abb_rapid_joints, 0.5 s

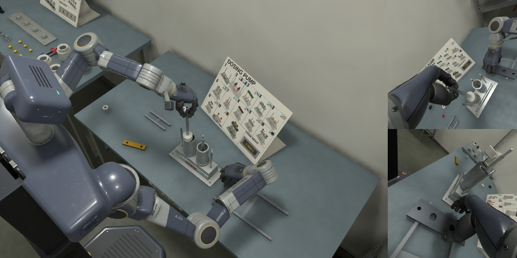R joints 50 52 -53 54 75 -97 -99, 498 -319 924, 0 0 -100, -4 100 0, 68, tips 15 5 125, 21 88 126, 4 88 125, -12 89 122, -28 91 109. L joints 8 103 -80 89 72 -79 58, 479 -93 1212, 0 0 -100, -90 45 0, 3, tips 16 -37 124, 24 -55 126, 7 -56 125, -10 -43 56, -22 -42 51. Torso joints 690. Base. Camera -69 -629 2123, 45 41 -79, 67 -74 0
T_ROB_R: MoveAbsJ [49.6,51.6,-53.1,53.5,75.3,-97.3,-99.4], vmax, fine, tool0;
T_ROB_R: g_MoveTo 67.7;
T_ROB_R: Set_thumb [14.9,5.4,124.6];
T_ROB_R: Set_index [20.8,88.2,125.6];
T_ROB_R: Set_middle [4.0,87.9,125.4];
T_ROB_R: Set_ring [-12.0,88.9,121.5];
T_ROB_R: Set_little [-27.6,90.8,108.7];
T_ROB_L: MoveAbsJ [7.6,103.2,-80.4,89.2,72.2,-79.3,57.6], vmax, fine, tool0;
T_ROB_L: g_MoveTo 3.1;
T_ROB_L: Set_thumb [15.6,-37.1,124.4];
T_ROB_L: Set_index [24.0,-54.8,125.7];
T_ROB_L: Set_middle [6.6,-55.6,125.1];
T_ROB_L: Set_ring [-10.1,-43.4,55.6];
T_ROB_L: Set_little [-21.9,-41.6,51.1];
Set_torso [689.9];
Set_base [0.0,0.0,0.0];

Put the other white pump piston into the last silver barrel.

T_ROB_R: MoveAbsJ [49.6,51.6,-53.1,53.6,75.3,-97.3,-99.4], vmax, fine, tool0;
T_ROB_R: g_MoveTo 67.8;
T_ROB_R: Set_thumb [15.0,5.0,124.6];
T_ROB_R: Set_index [20.8,88.0,125.6];
T_ROB_R: Set_middle [4.0,87.7,125.4];
T_ROB_R: Set_ring [-12.1,88.6,121.5];
T_ROB_R: Set_little [-27.6,90.8,109.2];
T_ROB_L: MoveAbsJ [7.9,102.2,-83.7,87.7,69.1,-78.9,62.5], vmax, fine, tool0;
T_ROB_L: g_MoveTo 0.0;
T_ROB_L: Set_thumb [16.9,-48.1,121.1];
T_ROB_L: Set_index [22.1,-48.5,123.7];
T_ROB_L: Set_middle [6.2,-50.0,122.4];
T_ROB_L: Set_ring [-10.3,-43.7,55.3];
T_ROB_L: Set_little [-21.2,-40.8,51.9];
Set_base [0.2,0.2,0.0];
